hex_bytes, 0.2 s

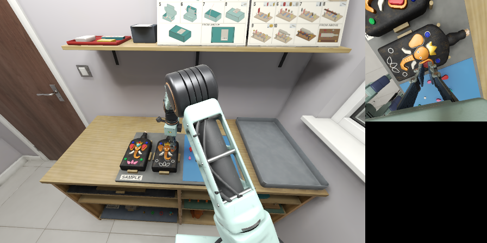R -57 623 530, -1 100 0, 19 0 98, 14. Base. Camera 734, 0 64 77, 100 0 0

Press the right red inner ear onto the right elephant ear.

7FF80185F800800800E5D800800800
